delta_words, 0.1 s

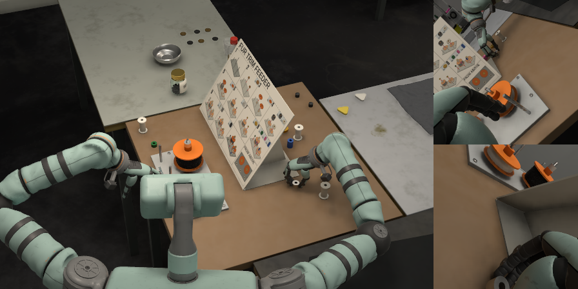R 237 1413 1348, -1 100 0, -92 0 39, 14, tips 13 26 104, 18 53 105, 3 53 105. L -200 1296 1209, 0 100 0, -91 0 -41, 81, tips 13 11 103, 18 -89 104, 4 -89 106. Base. Camera 1428, 0 68 73, 100 0 0

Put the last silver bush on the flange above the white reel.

R left 1 up 18 near 1 close 14t501509498i500494498m500497499 L right 0t500500500i500501500m500500500 B500500500
